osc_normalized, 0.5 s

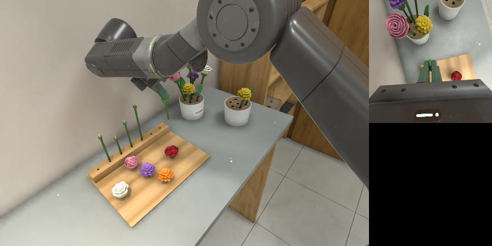R 677 318 171, 15 -44 -89, -92 -38 3, 5. Camera 73 385 541, 76 -16 -63, -26 -96 -6

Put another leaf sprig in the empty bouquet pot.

[0.036, -0.695, 0.109, -0.112, 0.156, 0.439, 0.88]
